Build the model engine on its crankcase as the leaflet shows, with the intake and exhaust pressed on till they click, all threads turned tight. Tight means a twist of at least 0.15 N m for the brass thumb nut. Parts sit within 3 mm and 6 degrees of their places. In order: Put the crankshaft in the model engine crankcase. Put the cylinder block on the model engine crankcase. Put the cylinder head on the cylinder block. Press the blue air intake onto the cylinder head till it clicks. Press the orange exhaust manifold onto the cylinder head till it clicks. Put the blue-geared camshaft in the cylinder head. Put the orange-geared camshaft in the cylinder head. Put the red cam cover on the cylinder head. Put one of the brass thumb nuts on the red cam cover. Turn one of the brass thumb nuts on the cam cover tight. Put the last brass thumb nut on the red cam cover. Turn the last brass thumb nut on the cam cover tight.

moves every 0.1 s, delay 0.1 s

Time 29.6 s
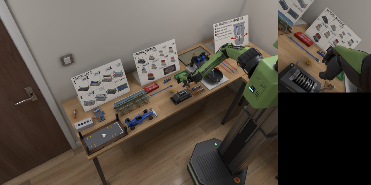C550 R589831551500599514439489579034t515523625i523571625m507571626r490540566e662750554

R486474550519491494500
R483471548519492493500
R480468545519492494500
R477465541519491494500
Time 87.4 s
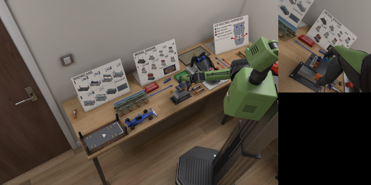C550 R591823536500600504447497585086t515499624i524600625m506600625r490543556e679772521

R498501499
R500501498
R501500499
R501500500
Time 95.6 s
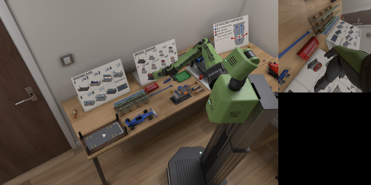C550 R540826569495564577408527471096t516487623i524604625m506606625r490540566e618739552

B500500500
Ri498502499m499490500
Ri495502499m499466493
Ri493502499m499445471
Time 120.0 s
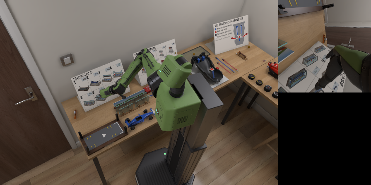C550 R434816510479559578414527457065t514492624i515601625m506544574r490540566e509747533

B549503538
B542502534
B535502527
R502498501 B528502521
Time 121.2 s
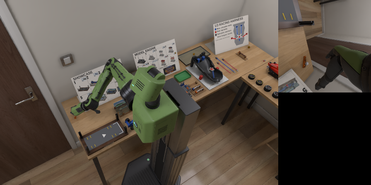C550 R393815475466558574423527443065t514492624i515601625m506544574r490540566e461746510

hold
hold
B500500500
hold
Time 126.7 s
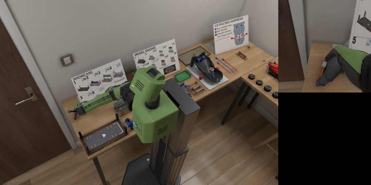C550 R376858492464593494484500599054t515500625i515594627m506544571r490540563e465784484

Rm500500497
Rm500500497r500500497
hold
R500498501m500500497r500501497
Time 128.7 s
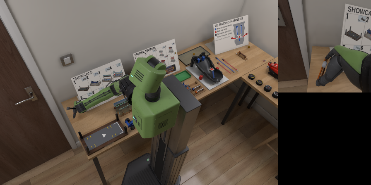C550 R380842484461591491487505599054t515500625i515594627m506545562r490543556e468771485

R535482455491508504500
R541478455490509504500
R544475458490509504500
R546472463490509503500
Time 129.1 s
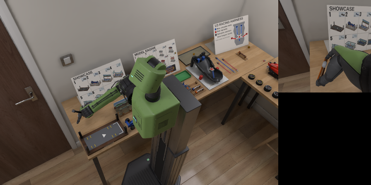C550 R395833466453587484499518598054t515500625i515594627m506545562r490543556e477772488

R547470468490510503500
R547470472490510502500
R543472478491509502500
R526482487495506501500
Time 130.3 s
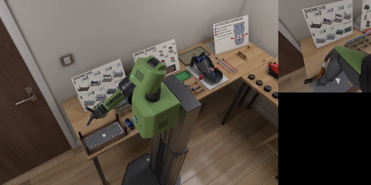C550 R420816451446581479515535593054t515500625i515594627m506545562r490543556e491772491

R501500500500500500500 B500500492
B500500479
B500500464
B500500451
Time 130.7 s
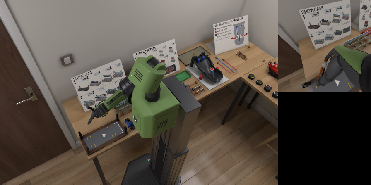C550 R422816455445581481519535592054t515500625i515594627m506545562r490543556e493772492

B500500441
B500500433
R501500500 B500500429
B500500428
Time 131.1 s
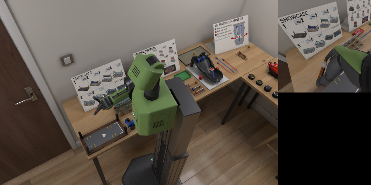C550 R433816475442581491535535587054t515500625i515594627m506545562r490543556e508772497

B500500430
B500500435
B500500443
B500500454
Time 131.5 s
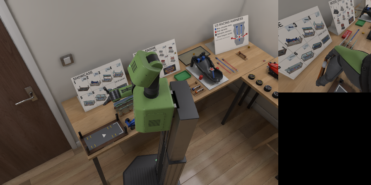C550 R449816493442581503552535578054t515500625i515594627m506545562r490543556e528772499

B500500468
R499500500 B500500482
B498500492
R498499499 B492500488
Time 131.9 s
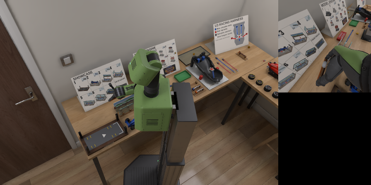C550 R457816500442581508559535573054t515500625i515594627m506545562r490543556e538772499

R500499499 B482500476
B471501462
R506499501 B461502449
B454503440
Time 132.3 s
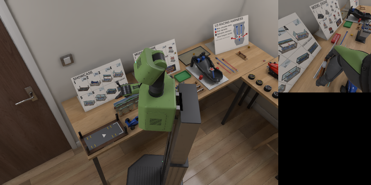C550 R473816505443581513565534568054t515500625i515594627m506545562r490543556e551772498

B449503433
B447503429
B445504427
B446504428
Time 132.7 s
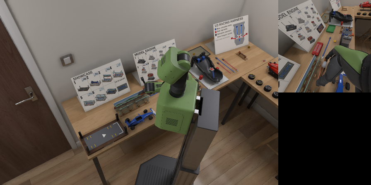C550 R518816513447581525578535553054t515500625i515594627m506545562r490543556e591772490

B449503433
B455503440
B461502448
B470502461
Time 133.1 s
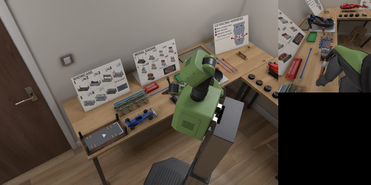C550 R562816511453581535587535536054t515500625i515594627m506545562r490543556e629771473

B480501474
R497500501 B490501488
hold
hold
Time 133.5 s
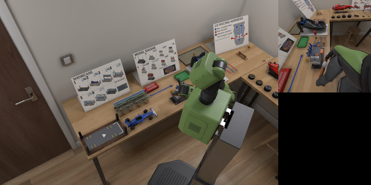C550 R576816508455581538589535530054t515500625i515594627m506545562r490543556e644771464

hold
R500500500
hold
hold
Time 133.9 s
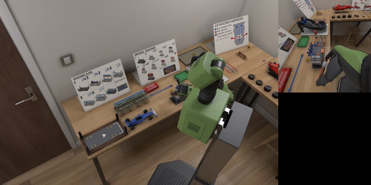C550 R575816508455581538589535530054t515500625i515594627m506545562r490543556e643772464

hold
B500500500
hold
hold
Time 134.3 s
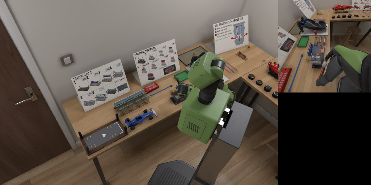C550 R575816508456581538589535530054t515500625i515594627m506545562r490543556e644772464

hold
hold
R502502502500499498500
R515512515501494491500
R530521529501489483500
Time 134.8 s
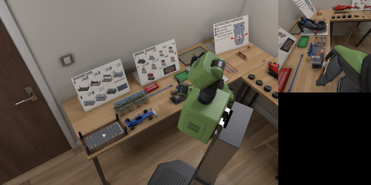C550 R575816509456582538589534531054t515500625i515594627m506545562r490543556e644772464

R537523536501487480500
R537519535501487481500
R530512528500490484500
R521506519500494489500
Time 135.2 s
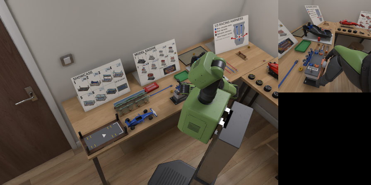C550 R590826522473591533588509547054t515500625i515594627m506545562r490543556e648763472

R511502509500497495500
hold
R501499500
R500499500500500500500
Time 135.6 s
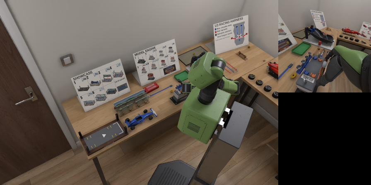C550 R596828527481593531585500553054t515500625i515594627m506545562r490543556e649760475

hold
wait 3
R500501500
R500502500499501499500
R500502500
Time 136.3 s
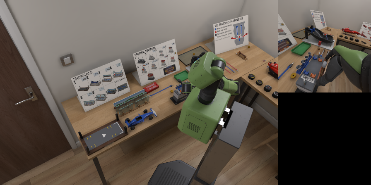C550 R596828527481593531585500553054t515500625i515594627m506545562r490543556e649760475

R500502500
R500502500
R501502500
R500502500
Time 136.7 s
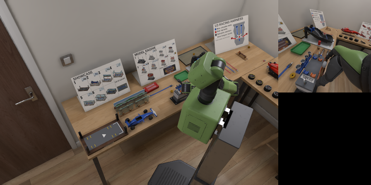C550 R596829528482593530585500552054t515500625i515594627m506545562r490543556e649762474

R499501500
R498500500500500500500
R499500499
hold
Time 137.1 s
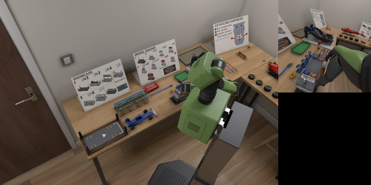C550 R596830528482594530585500552054t515500625i515594627m506545562r490543556e648762474

R501501499
R501501500
hold
R499500501
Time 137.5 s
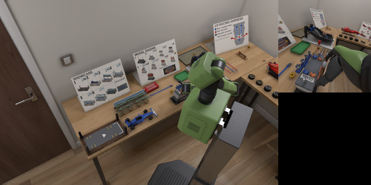C550 R597830527482594530585500552054t515500625i515594627m506545562r490543556e648762474

hold
R499501499500500500500
R499501498
R500501499
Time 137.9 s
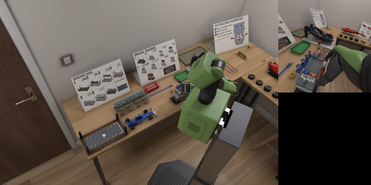C550 R596830527481594530585500552054t515500625i515594627m506545562r490543556e648762474

R501501500
R501501500500500500500
R500501500
hold
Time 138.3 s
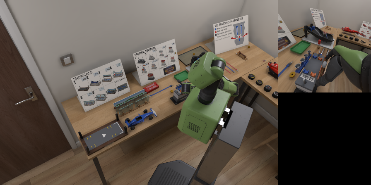C550 R597831527481594530585501552054t515500625i515593627m506545562r490543556e648762474

R499501500
hold
R500501500
hold
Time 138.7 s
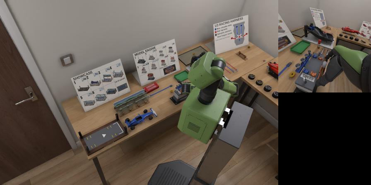C550 R596831528481594529585501552054t515500625i515593627m506545562r490543556e648763474

hold
R500501500t501532498i502468500
R500503500499500499500t501537497i502463499
R500504500t501538496i502462498
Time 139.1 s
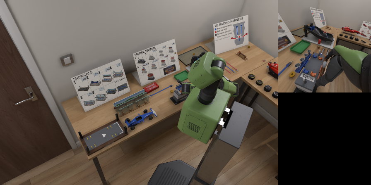C550 R596831528481594529585501552054t515500625i515593627m506545562r490543556e648763473

R500505500499500500500t502538496
R500506501
R500507501499500500500
R500508502
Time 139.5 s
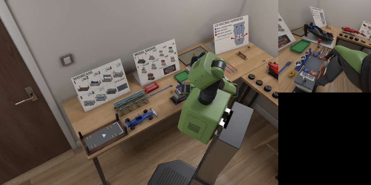C550 R596832527482594528586501552053t516501625i515594627m506545562r490543556e647764473

R500508502499500500500
R500509502t501539496i502463499
R500509503498500500500
hold
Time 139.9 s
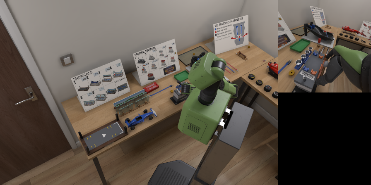C550 R596833527481594528585502552053t517502625i515595627m506545562r490543556e647764473

R501508503
R501508503499500500500
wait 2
R501505503
R501503503500500500500
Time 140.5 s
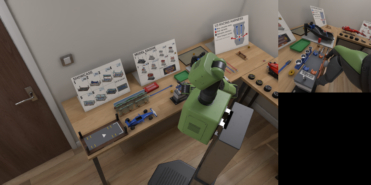C550 R596833527481594528585502552053t517502625i516595627m506545562r490543556e647764472

R501501503
R501498503501500500500
R501497502
R500496501501500500500
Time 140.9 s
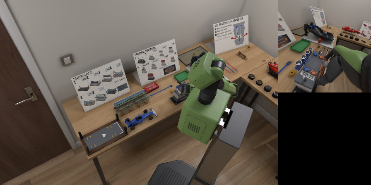C550 R596832527481594528585501552053t516502625i515594627m506545562r490543556e648763473

R501495500
R501496500
R501497500
hold
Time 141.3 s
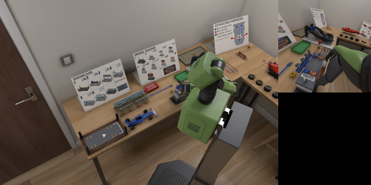C550 R596831528481594529585501552053t516501625i515594627m506545562r490543556e648762474

R501499499500500500500
hold
hold
R501501499
R501502499
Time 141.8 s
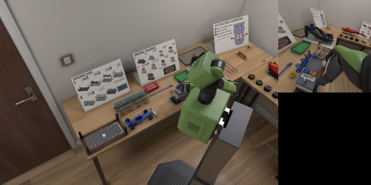C550 R596830528481594529585501552053t516501625i515594627m506545562r490543556e648762474

R501503500
R501503500499500500500t503539496
hold
hold
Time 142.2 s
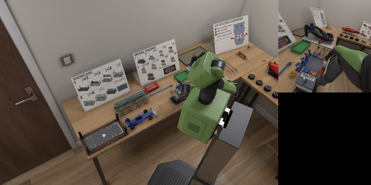C550 R596832527481594529585501552053t515501625i515594627m506545562r490543556e648763473

hold
Rt502520500i501482501
Rt499500500i500499500
Rt500499500i500501500
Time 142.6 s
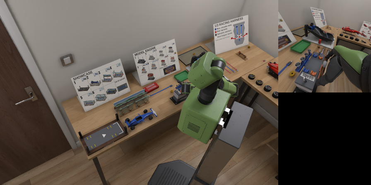C550 R596832527481594529585501552054t516501625i515594627m506545562r490543556e648763473

R500500500t500498500i500503499
hold
hold
hold
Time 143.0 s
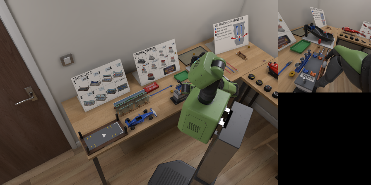C550 R596832528481594529585501552058t516497625i515595627m506545562r490543556e648763473

R500500500500500500500i500503499
hold
Rt500502501i500504499
hold
Ri499505499
Ri500502499
Ri500499500
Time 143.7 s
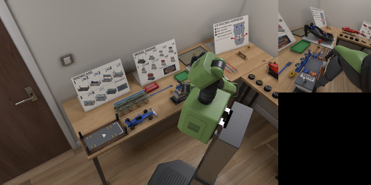C550 R596832528481594529585501552059t515497625i515597626m506545562r490543556e648763473

Ri500497501
hold
R500494500502500501500
R500480500505500502500i500498500
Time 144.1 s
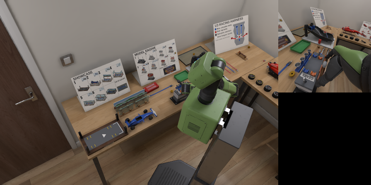C550 R596832528481594529585501552058t515498625i515596626m506545562r490543556e648763473

R501463499509501502500
R501449498513501503500t500496499i500503499m500499505r500499504
R498451502512496502500t500495499i500505499m500498507r500498506
R492469511506486496500i500505499m500499508r500497507
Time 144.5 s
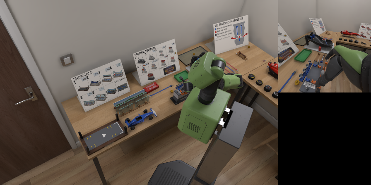C550 R597814528477588542585497552059t515497625i515596626m506544565r490542558e653751481

R488490519500478491500i500503499m500500506r500499506
R487504523497474488500t499499500m500500505r500500504
R488510522495473487500i500501500m500500503
R490512521495473486500t500499500i500501500r500500501
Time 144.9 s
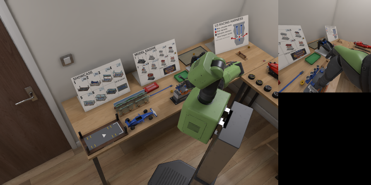C550 R592811536477591535562487577064t515493624i515600625m506543573r490540565e652737492

R491511521496472486500r500500501
R492509521497472486500
R493508520498473486500
R495507520498473486500
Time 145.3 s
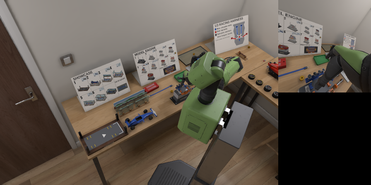C550 R588816544486597521522482596064t515492624i515600626m506543574r490540566e649731497

R496505520499472486500
R497504520500472486500
R497502520501473486500
R498501520502473486500
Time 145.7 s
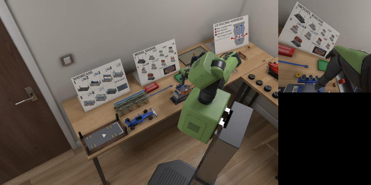C550 R587818552498599517482483597064t515492624i515599626m506543574r490540566e646726502

R499499520503472487500
R499497520503472487500
R500495520504472487500
R501494519505472488500
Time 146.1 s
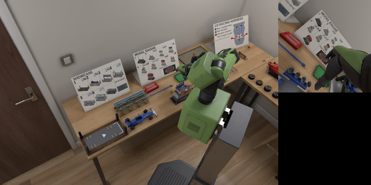C550 R588818562511597524437489576064t515492624i515599626m506543574r490540566e643721505

R501492519505472488500
R501490519506472488500
R500489519507472489500
R500487518507472490500
